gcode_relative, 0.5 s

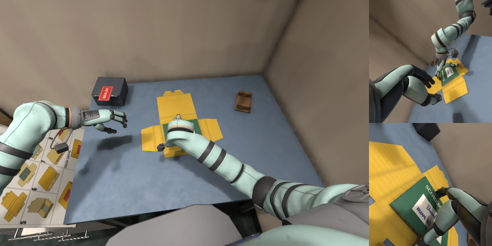R 462 -132 780, 0 -21 -98, 100 -9 1, 81, tips 11 -27 93, 18 106 93, 3 107 94. L 468 80 909, 5 -37 -93, -15 92 -37, 26, tips 13 -20 105, 17 -59 105, 3 -59 105. Base. Head -17 50. Camera 113 -22 1391, 54 -19 -82, -29 -96 3

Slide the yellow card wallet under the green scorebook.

T1 G91 G1 X-0.4 Y0.1 Z7.3
T1 M100 (thumb) -1.1 6.5 3.3
T1 M100 (index) -1.4 -4.2 2.9
T1 M100 (middle) -0.3 -2.0 0.8
T2 G91 G1 X0.0 Y0.0 Z0.0 A0.0 B0.0 C0.0 S25.6
